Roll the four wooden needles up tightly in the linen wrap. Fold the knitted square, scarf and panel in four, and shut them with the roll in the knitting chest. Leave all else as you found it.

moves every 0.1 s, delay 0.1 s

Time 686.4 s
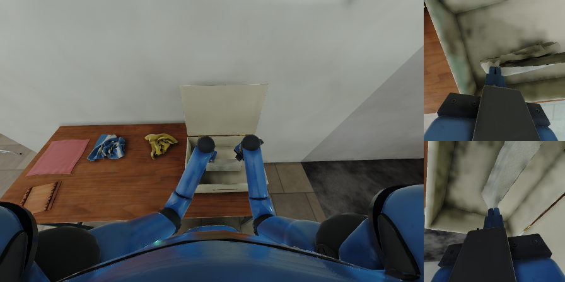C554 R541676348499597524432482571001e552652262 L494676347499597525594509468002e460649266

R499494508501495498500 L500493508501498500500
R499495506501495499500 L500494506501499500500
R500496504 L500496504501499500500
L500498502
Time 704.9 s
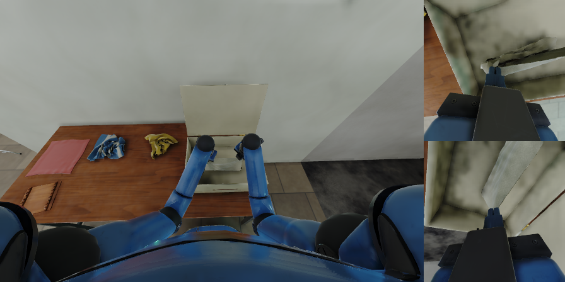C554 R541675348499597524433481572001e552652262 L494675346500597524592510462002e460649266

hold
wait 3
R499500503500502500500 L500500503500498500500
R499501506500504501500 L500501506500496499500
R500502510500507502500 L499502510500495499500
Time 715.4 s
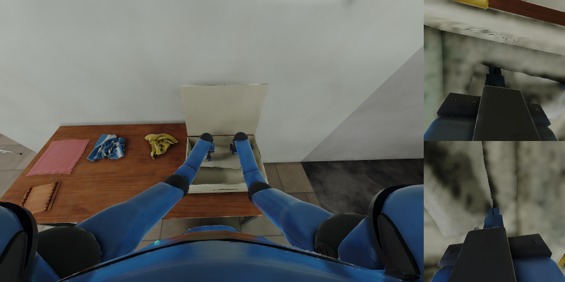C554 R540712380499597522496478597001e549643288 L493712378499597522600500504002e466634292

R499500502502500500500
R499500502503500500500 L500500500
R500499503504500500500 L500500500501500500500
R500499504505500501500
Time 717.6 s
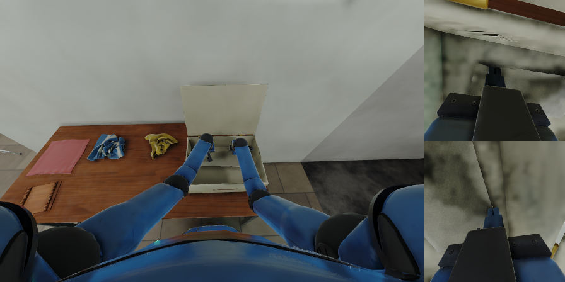C554 R539712385498590544496456590001e550646281 L493712379499597524600500504002e466635292

hold
hold
hold
hold
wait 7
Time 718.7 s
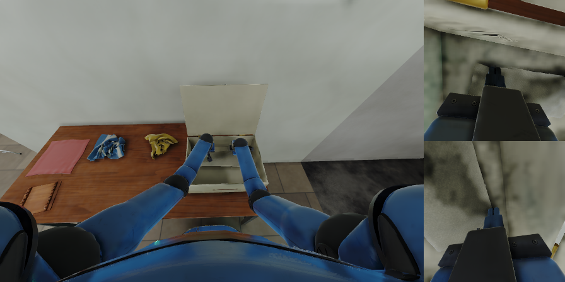C554 R539712385498590544496456590001e550646281 L493712379499597524600500504002e466635292

hold
hold
hold
hold
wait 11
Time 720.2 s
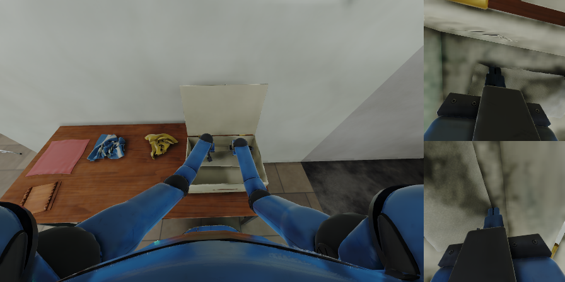C554 R539712385498590544496456590001e550646281 L493712379499597524600500504002e466635292

hold
hold
hold
hold
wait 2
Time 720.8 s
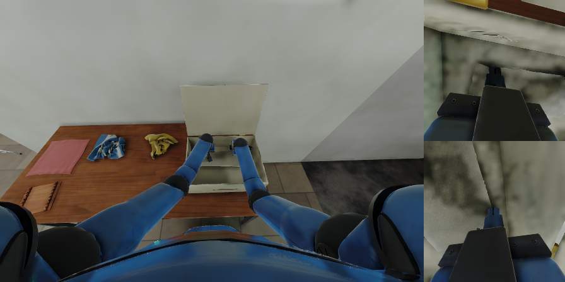C554 R539712385498590544496456590001e550646281 L493712379499597524600500504002e466635292

hold
hold
hold
hold
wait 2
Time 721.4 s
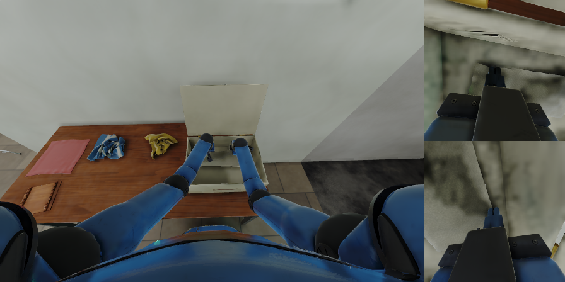C554 R539712385498590544496456590001e550646281 L493712379499597524600500504002e466635292

hold
hold
hold
hold
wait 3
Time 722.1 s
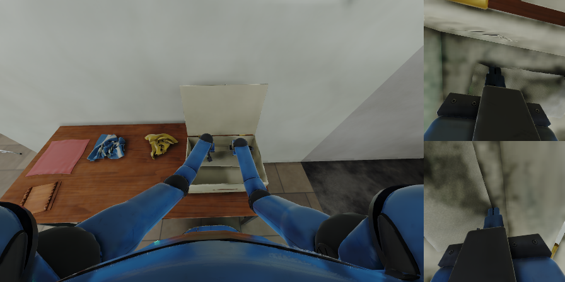C554 R539712385498590544496456590001e550646281 L493712379499597524600500504002e466635292

hold
hold
hold
hold
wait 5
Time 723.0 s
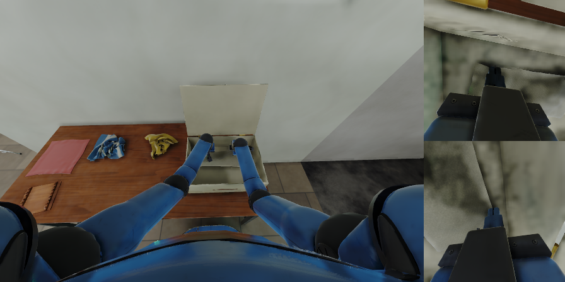C554 R539712385498590544496456590001e550646281 L493712379499597524600500504002e466635292

hold
hold
hold
hold
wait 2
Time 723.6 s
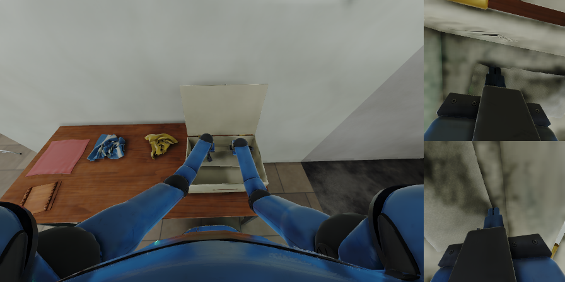C554 R539712385498590544496456590001e550646281 L493712379499597524600500504002e466635292

hold
hold
hold
hold
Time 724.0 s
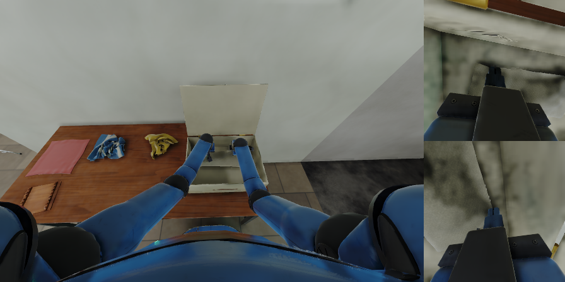C554 R539712385498590544496456590001e550646281 L493712379499597524600500504002e466635292

hold
hold
hold
hold
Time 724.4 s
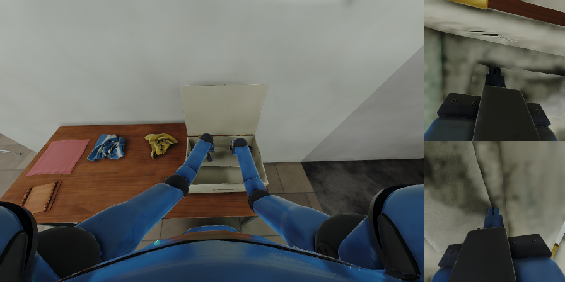C554 R539712385499590544496456590001e550646281 L493712379499597524600500504002e466635292

hold
hold
hold
hold
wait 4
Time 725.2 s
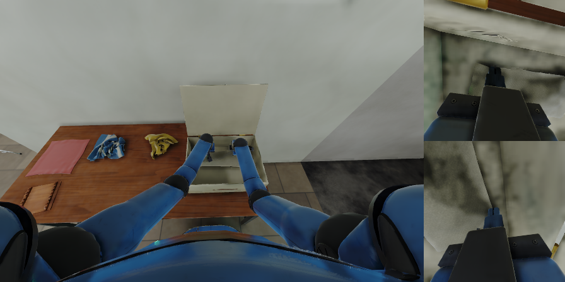C554 R539712385498590544496456590001e550646281 L493712379499597524600500504002e466635292

hold
hold
hold
hold
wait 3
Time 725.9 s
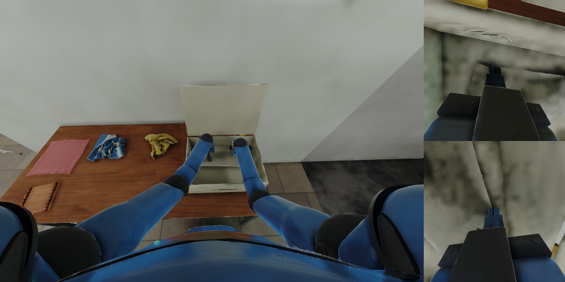C554 R539712385499590544496456590001e550646281 L493712379499597524600500504002e466635292

hold
hold
hold
hold
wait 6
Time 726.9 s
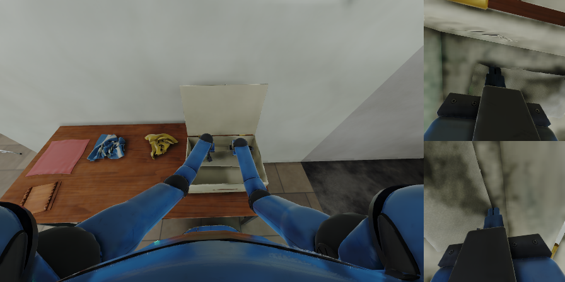C554 R539712385498590544496456590001e550646281 L493712379499597524600500504002e466635292

hold
hold
hold
hold
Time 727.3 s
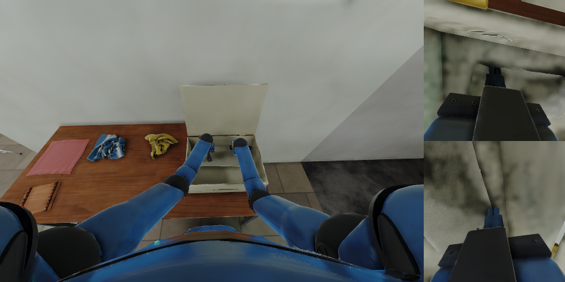C554 R539712385498590544496456590001e550646281 L493712379499597524600500504002e466635292

hold
hold
hold
hold
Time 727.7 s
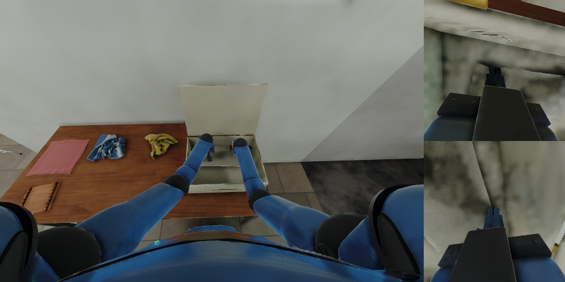C554 R539712385498590544496456590001e550646281 L493712379499597524600500504002e466635292

hold
hold
hold
hold
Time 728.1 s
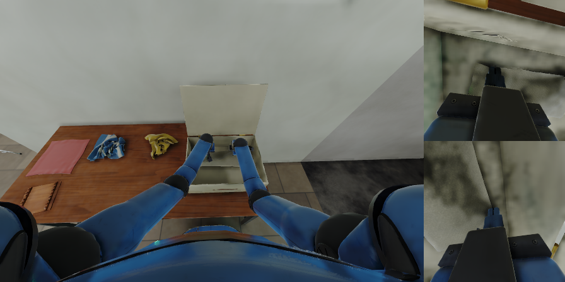C554 R539712385498590544496456590001e550646281 L493712379499597524600500504002e466635292

hold
hold
hold
hold
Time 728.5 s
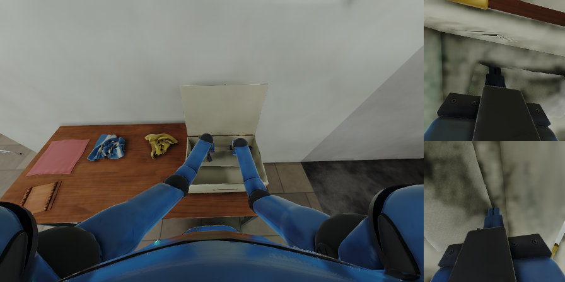C554 R539712385499590544496456590001e550646281 L493712379499597524600500504002e466635292

hold
hold
hold
hold
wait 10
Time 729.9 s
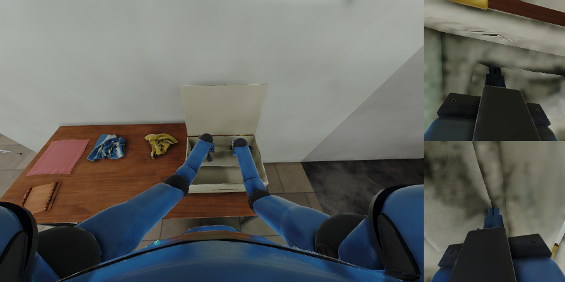C554 R539712385499590544496456590001e550646281 L493712379499597524600500504002e466635292

hold
hold
hold
hold
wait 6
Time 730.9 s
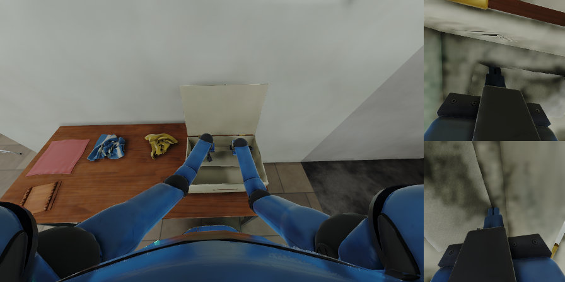C554 R539712385498590544496456590001e550646281 L493712379499597524600500504002e466635292

hold
hold
hold
hold
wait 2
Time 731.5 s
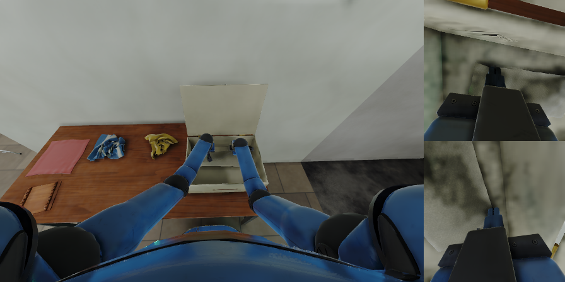C554 R539712385498590544496456590001e550646281 L493712379499597524600500504002e466635292

hold
hold
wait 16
R500504500 L500504500
R500508501500500500513 L500507501500500500522
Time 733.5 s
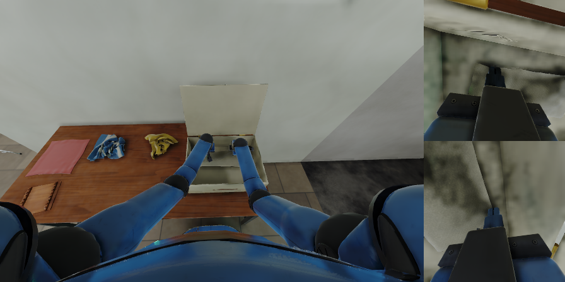C554 R539712386498590544496456590001e550646282 L493713379499597524600500504002e466634292

R500506501 L500505501
hold
hold
hold
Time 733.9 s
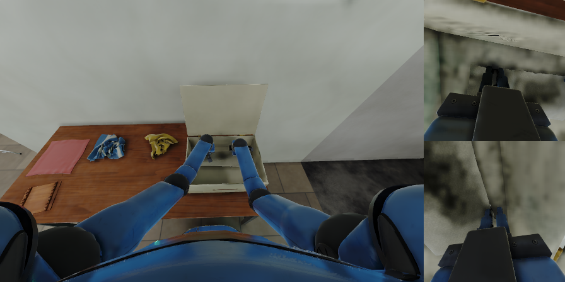C554 R539714386498590544496456590013e549646282 L493714379499597524600500504024e467634293

hold
hold
hold
hold
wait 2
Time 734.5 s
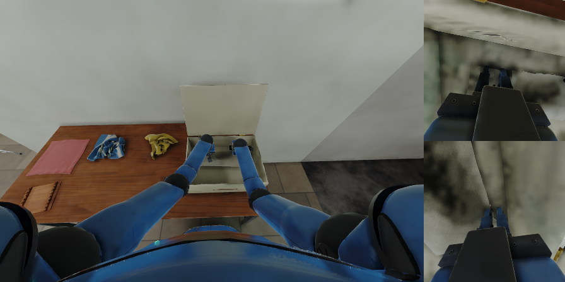C554 R539714386498590544496456590013e550646282 L493714379499597524600500504024e467634293

hold
R500501499499500500503
R500496499499501500503 L500498500
R500489500499502501508 L500496500
R499480498497503502500 L500494500
R499474496496505502512 L500492500
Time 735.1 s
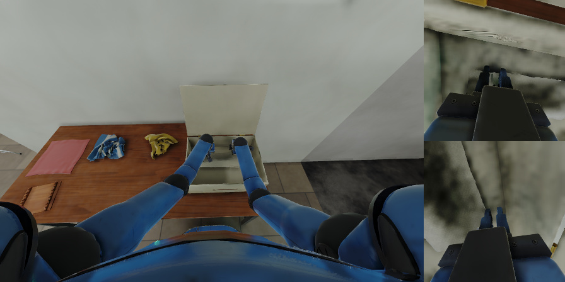C554 R539709386498591542499458591022e549646282 L493713379499597524600500504024e466634292

R499475493495509503500 L500491500
R499481491494513503500 L500491500
R498490491495515503500 L500491499
R498496491496516503500 L500490499
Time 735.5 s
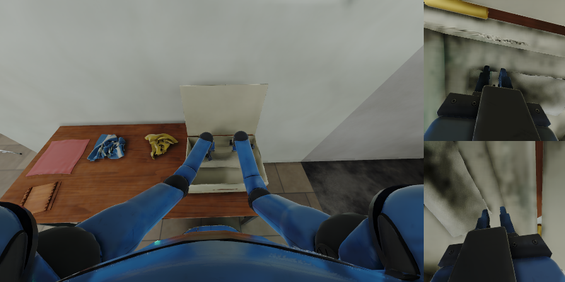C554 R538701382501594535518465592026e549646283 L493709379499597524600500504024e466635292

R499499491495516503500 L500491496498500500500
R499499491496516503500 L501492494497500500503
R499499491496516503500 L501493493497499500500
R498499490496516503500 L501495491497500500500
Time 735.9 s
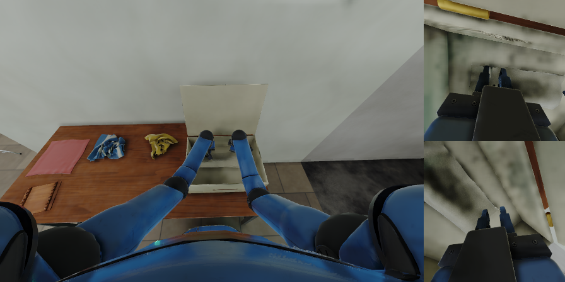C554 R538700378505596528541472587026e548645283 L493705377499598521600500504024e466636290

R498499491496516503500 L501496490497500500500
R498499490496516503500 L500497489497500500500
R498499490496516503500 L501497489496500500500
R498499490496516503500 L501497489496500500500
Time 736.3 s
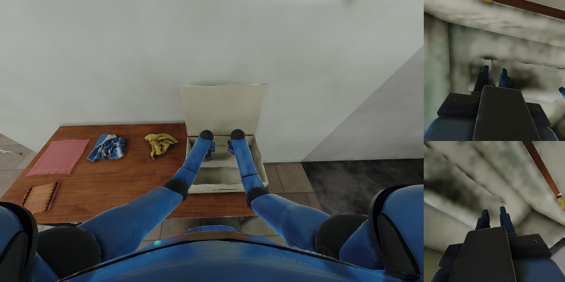C554 R537700374506597521563479575026e547645283 L493704372500599516600500504027e465637288

R498498491496516503500 L501497490496500500500
R498498491496516503500 L501497490496500500500
R498499491496516503500 L501497490496500500500
R498499491496516503500 L500498489496500500500
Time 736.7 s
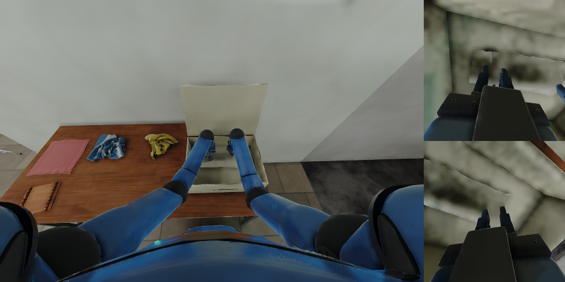C554 R536699370506599514580487558026e547645283 L494703368500599510600500504027e465638287

R498498491496515503500 L501497489497500500500
R498498491496515503500 L501497489497500500500
R498499491496516503500 L501497490496500499500
R497499490496516503500 L501498490496500499500
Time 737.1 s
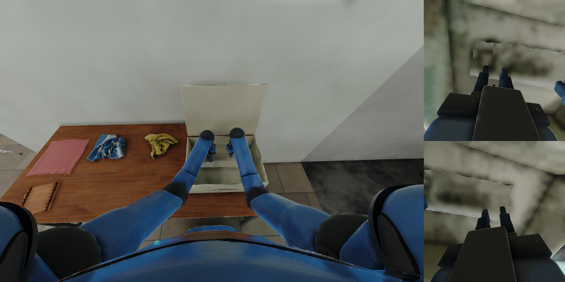C554 R535699366504600507592494538026e547645284 L494701363500600505600499504027e465639286

R497498491496516503500 L500500490496500500500
R498500491496516503500 L501502490497500500500
R498504493497515502500 L501504494498500500500
R498509495498513502500 L500506498
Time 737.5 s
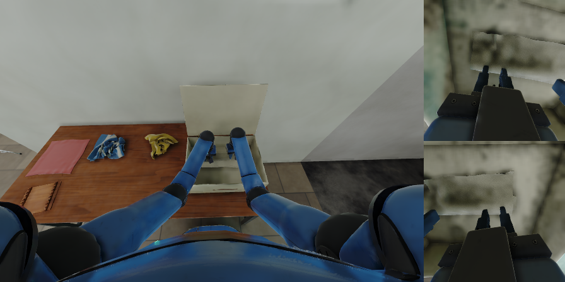C554 R534699362501600501599499515026e547645283 L495702359500600501600500504027e465640285

R498513497499510501500 L500506500
R498513499500507500500 L500505500
R499508499500503500500
hold
